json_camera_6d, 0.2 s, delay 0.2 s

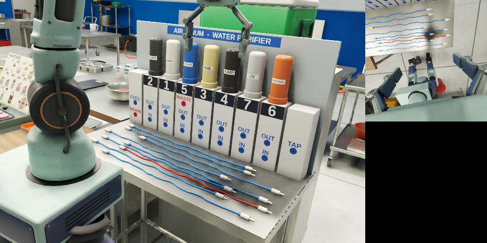R 82 -178 823, -5 93 36, 88 21 -43, 138. Base. Camera 563, 5 -93 -36
{"arm": {"position": [0.082, -0.178, 0.823], "rotation": [0.480, -0.295, 0.826, 0.876, 0.212, -0.433], "gripper": 0.138}, "base": [0.000, 0.000, 0.000]}

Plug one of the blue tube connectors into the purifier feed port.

{"arm": {"position": [0.083, -0.178, 0.823], "rotation": [0.480, -0.294, 0.826, 0.876, 0.212, -0.433], "gripper": 0.138}, "base": [0.014, 0.064, -0.065]}
